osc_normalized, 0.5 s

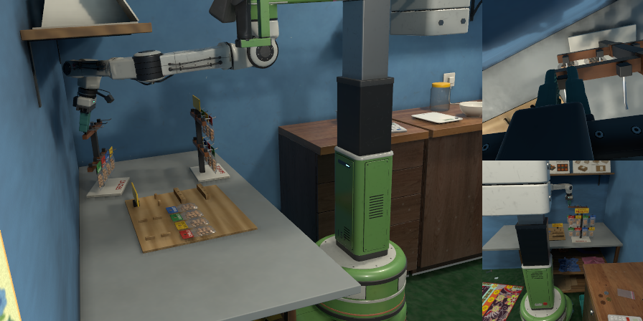R 937 -306 1092, 24 -6 -97, -27 -96 0, 13. Base. Camera 899 1550 1459, -29 -91 -29, -95 31 -6

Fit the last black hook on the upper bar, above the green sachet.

[0.005, -0.002, -0.044, 0.010, -0.007, 0.009, -0.12, 0.000, 0.000, 0.000]
